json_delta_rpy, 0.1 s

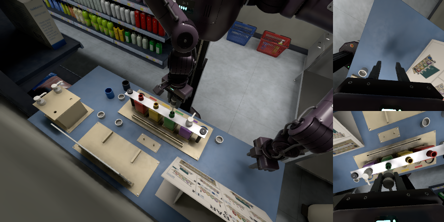R 349 35 216, 0 -1 -100, -34 -94 1, 32. L 404 418 97, 0 -1 -100, 97 26 0, 41. Base. Camera 703 129 719, -51 -18 -84, -39 92 4

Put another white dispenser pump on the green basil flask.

{"right": {"position": {"x": 0.3, "y": -0.3, "z": -15.4}, "grip": 0.00}}
